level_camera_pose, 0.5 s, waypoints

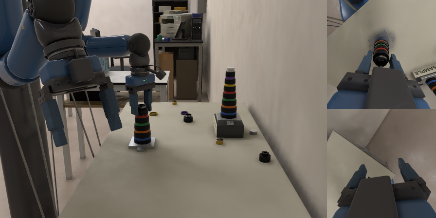R -130 203 533, 28 91 -32, -75 0 -66, 94. L -82 348 1118, 0 100 0, 71 0 71, 52. Base. Camera 480, 0 30 95, 100 1 0
R468551383528591468425500434094 L479587529500600500571500571052 B500500500

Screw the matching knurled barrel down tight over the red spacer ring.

L480587529500600500571500570036
